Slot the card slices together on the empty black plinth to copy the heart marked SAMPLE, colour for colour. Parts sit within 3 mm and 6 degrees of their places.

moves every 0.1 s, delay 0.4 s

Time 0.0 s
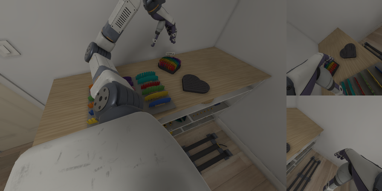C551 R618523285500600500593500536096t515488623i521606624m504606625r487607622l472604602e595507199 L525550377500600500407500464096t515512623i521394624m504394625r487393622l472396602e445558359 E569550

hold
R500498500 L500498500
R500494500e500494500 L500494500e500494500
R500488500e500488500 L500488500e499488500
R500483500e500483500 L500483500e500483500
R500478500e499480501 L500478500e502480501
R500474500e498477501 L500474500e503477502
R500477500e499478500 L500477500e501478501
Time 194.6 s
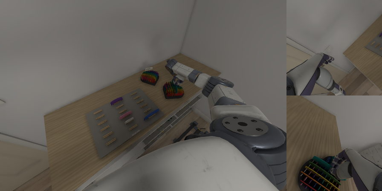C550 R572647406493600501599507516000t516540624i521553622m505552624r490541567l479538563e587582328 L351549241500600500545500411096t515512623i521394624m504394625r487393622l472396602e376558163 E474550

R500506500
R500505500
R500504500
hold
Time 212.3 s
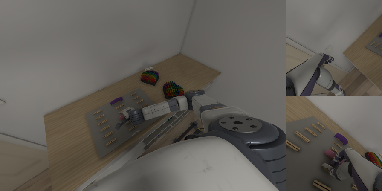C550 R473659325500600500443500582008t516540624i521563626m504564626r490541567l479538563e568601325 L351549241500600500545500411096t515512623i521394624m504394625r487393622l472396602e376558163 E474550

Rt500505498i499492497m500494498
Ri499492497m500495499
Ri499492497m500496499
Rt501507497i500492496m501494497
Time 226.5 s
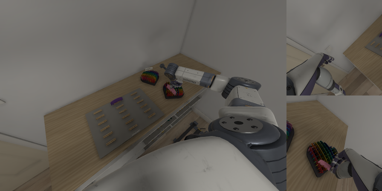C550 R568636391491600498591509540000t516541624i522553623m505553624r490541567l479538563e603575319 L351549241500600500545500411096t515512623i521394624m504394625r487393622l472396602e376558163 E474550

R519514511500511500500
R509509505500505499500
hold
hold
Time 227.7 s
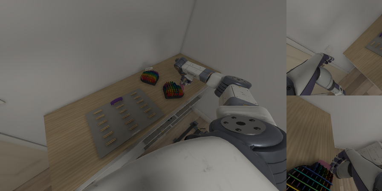C551 R586643400493600500599507513000t516541624i522553623m505553624r490541567l479538563e598577322 L351549241500600500545500411096t515512623i521394624m504394625r487393622l472396602e376558163 E474550

R500506500
R500506500
R500506500
R500506500
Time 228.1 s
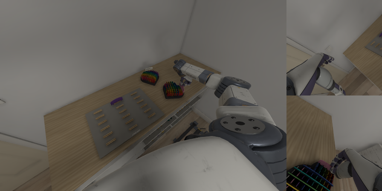C551 R585645400494600500599506515000t516541624i522553623m505553624r490541567l479538563e598578322 L351549241500600500545500411096t515512623i521394624m504394625r487393622l472396602e376558163 E474550

R500506500
R500505500
R500505500
R500506500
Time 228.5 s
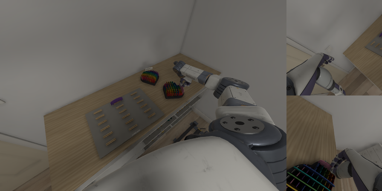C550 R586648400494600500599506515000t516541624i522553623m505553624r490541567l479538563e597579323 L351549241500600500545500411096t515512623i521394624m504394625r487393622l472396602e376558163 E474550

R500506500
R500506500
R500506500
R500504500
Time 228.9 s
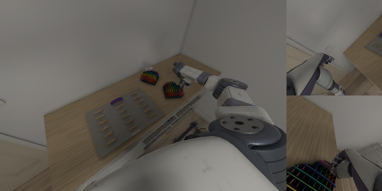C550 R585650400494600500599506515000t516541624i522553623m505553624r490541567l479538563e596580323 L351549241500600500545500411096t515512623i521394624m504394625r487393622l472396602e376558163 E474550

R500502500
hold
hold
hold
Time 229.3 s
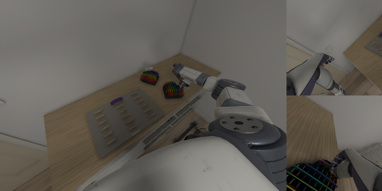C551 R585652400494600500599506514000t516541624i522553623m505553624r490541567l479538563e596581323 L351549241500600500545500411096t515512623i521394624m504394625r487393622l472396602e376558163 E474550

Rt499494500i500504500m500504500
Rt500494499i499504500m501504500
Rt500495499i499504500m501504500
Rt500496500i499504500m501504500
Rt500499501i500506501m499504500
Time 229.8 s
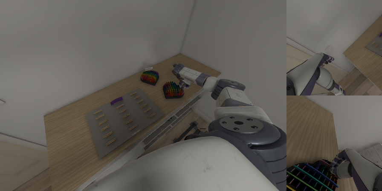C550 R585653400494600500599506515000t516540624i521554623m505553624r490541567l479538563e596581323 L351549241500600500545500411096t515512623i521394624m504394625r487393622l472396602e376558163 E474550

Rt499500501i501508502m499505500
Rm499506501
Rm499506501
Ri500501501
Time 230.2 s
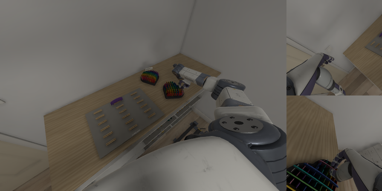C550 R585653400494600500599506515009t516535624i520560623m506559624r490541567l479538563e596581323 L351549241500600500545500411096t515512623i521394624m504394625r487393622l472396602e376558163 E474550

hold
hold
R500493500
R498485499500498500500
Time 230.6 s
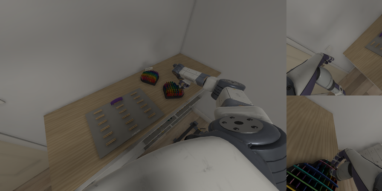C550 R585653400494600500599506515015t515535624i521566625m504566625r490541567l479538563e596581323 L351549241500600500545500411096t515512623i521394624m504394625r487393622l472396602e376558163 E474550

R487482497500493500500
R473485494500487500500
R457492491501481500500e503496499
R445499488501477500500e498500501
R440502487500476500500e493505503
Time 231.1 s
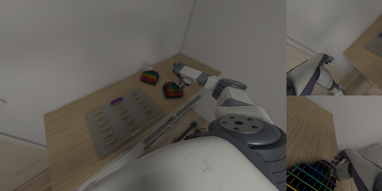C551 R583648399494600500598506519015t515535624i521566625m504566625r490541567l479538563e598579322 L351549241500600500545500411096t515512623i521394624m504394625r487393622l472396602e376558163 E474550

R438503486500475499500e489508505
R437502487501475500500e487508506
R439502487501475500500e485508507
R439502486500475500500
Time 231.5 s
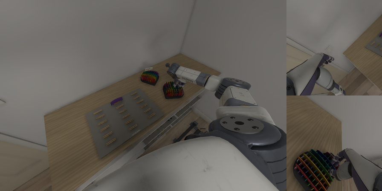C550 R561646395495600499587505549015t515535624i521566625m504566625r490541567l479538563e597580322 L351550241500600500545500411096t515512623i521394624m504394625r487393622l472396602e376558163 E474550

R439502486500475500500
R439502487501475500500
R438502487501475500500e475508509
R438502486501475500500e472506510
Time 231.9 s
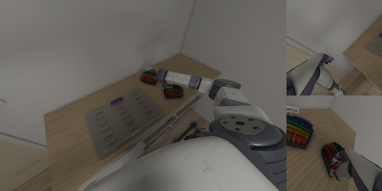C550 R538647389496600499566503575015t515535624i521566625m504566625r490541567l479538563e590584326 L351549241500600500545500411096t515512623i521394624m504394625r487393622l472396602e376558163 E474550

R438502486501475500500e471507509
R438502487501475500500e469508508
R439502487501475500500e468506508
R438502486501475500500e466504507
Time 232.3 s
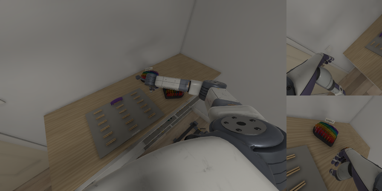C551 R511648384498600498534502594015t515535624i521566625m504566625r490541567l479538563e579588329 L351549241500600500545500411096t515512623i521394624m504394625r487393622l472396602e376558163 E474550

R439502486500475500500e465503506
R439501486500475500500e463502505
R441502487501476500500e462501503
R445502488501477500500e464499502
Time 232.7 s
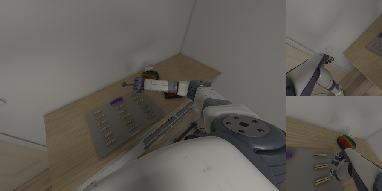C551 R481649377499600499492501600015t515535624i521566625m504566625r490541567l479538563e564590333 L351549241500600500545500411096t515512623i521394624m504394625r487393622l472396602e376558163 E474550

R452502489501480500500e467499501
R464501493501486501500e474499500
R475500495500491501500
R487500497
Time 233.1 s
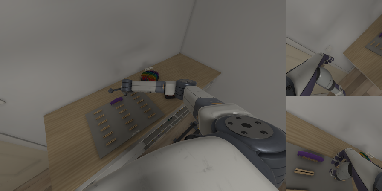C550 R458650372500600499460501592015t515535624i521566625m504566625r490541567l479538563e548590335 L351549241500600500545500411096t515512623i521394624m504394625r487393622l472396602e376558163 E474550

R497500499500499500500
hold
hold
R500508501
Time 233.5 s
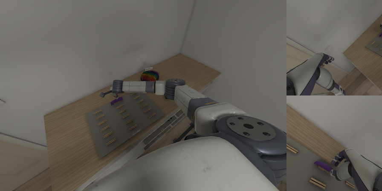C550 R443650369500600500443500582015t515535624i521566625m504566625r490541567l479538563e539590334 L351549241500600500545500411096t515512623i521394624m504394625r487393622l472396602e376558163 E474550

R500515501
R500515501
R499510502
R499505501
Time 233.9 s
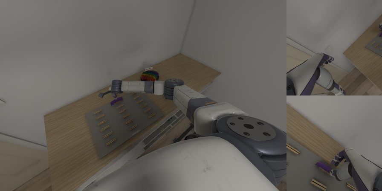C550 R443650369500600500443500582015t515535624i521566625m504566625r490541567l479538563e539590334 L351549241500600500545500411096t515512623i521394624m504394625r487393622l472396602e376558163 E474550

hold
R500500500
hold
Rt501508499i500496500m500496501
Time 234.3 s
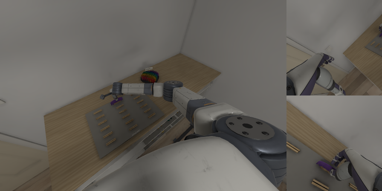C551 R443656369500600500443500582015t515535624i521566625m504566625r490541567l479538563e538592333 L351549241500600500545500411096t515512623i521394624m504394625r487393622l472396602e376558163 E474550

Ri500492498
Ri500492498m500496501
Ri500492497m500495499
Rt500502499i500493498m500494499
Rt500503498i500494498m500494498
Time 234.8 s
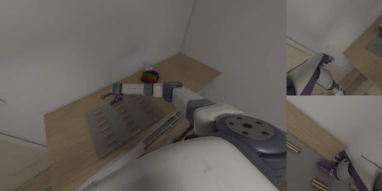C550 R443656369500600500443500582007t516541624i521562625m504563626r490541567l479538563e538592333 L351549241500600500545500411096t515512623i521394624m504394625r487393622l472396602e376558163 E474550

Ri500494499m500494499
Rt500504498i499494498m500495499
Rt500507498i499494498m500495499
Rt501510497i499492496m501493497
